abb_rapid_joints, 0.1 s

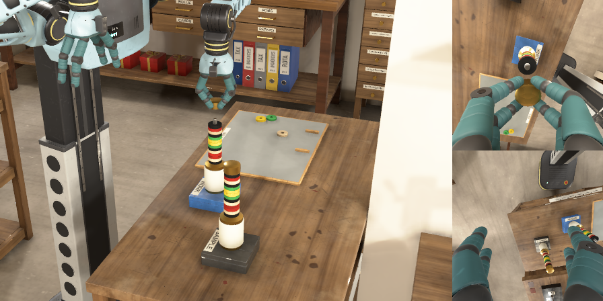R joints 171 81 -138 114 -66 115 123, 343 -378 452, 0 0 -100, 0 100 0, 112, tips 19 -66 131, 19 66 131, -19 66 131, -19 -66 131. L joints 97 6 -93 80 97 -89 100, 457 -53 282, 0 0 -100, -90 -44 1, 9, tips 20 12 129, 19 -13 129, -19 -12 130, -19 15 130. Torso joints 867. Base. Camera 1265 -1345 953, -45 76 -47, 85 52 1
T_ROB_R: MoveAbsJ [171.0,80.9,-137.9,114.1,-66.5,115.3,123.5], vmax, fine, tool0;
T_ROB_R: g_MoveTo 111.7;
T_ROB_R: Set_thumb [18.6,-65.9,131.1];
T_ROB_R: Set_index [18.6,65.8,131.2];
T_ROB_R: Set_middle [-18.6,65.8,131.2];
T_ROB_R: Set_ring [-18.6,-65.7,131.2];
T_ROB_L: MoveAbsJ [96.5,5.6,-92.8,79.8,97.0,-88.7,99.8], vmax, fine, tool0;
T_ROB_L: g_MoveTo 8.7;
T_ROB_L: Set_thumb [19.5,11.9,129.1];
T_ROB_L: Set_index [18.6,-13.0,129.4];
T_ROB_L: Set_middle [-18.6,-12.4,129.8];
T_ROB_L: Set_ring [-18.6,14.6,130.0];
Set_torso [867.3];
Set_base [0.0,0.0,0.0];

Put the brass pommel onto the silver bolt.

T_ROB_R: MoveAbsJ [171.1,81.0,-137.9,114.0,-66.5,115.4,123.4], vmax, fine, tool0;
T_ROB_R: Set_thumb [18.6,-65.8,131.2];
T_ROB_R: Set_index [18.6,65.7,131.2];
T_ROB_R: Set_middle [-18.6,65.7,131.2];
T_ROB_L: MoveAbsJ [96.4,4.8,-92.9,78.8,96.8,-88.6,99.6], vmax, fine, tool0;
T_ROB_L: g_MoveTo 0.0;
T_ROB_L: Set_thumb [18.4,-3.8,122.0];
T_ROB_L: Set_index [18.6,12.9,115.4];
T_ROB_L: Set_middle [-18.6,13.5,114.8];
T_ROB_L: Set_ring [-18.6,-14.2,114.0];
Set_base [0.2,-0.1,0.0];
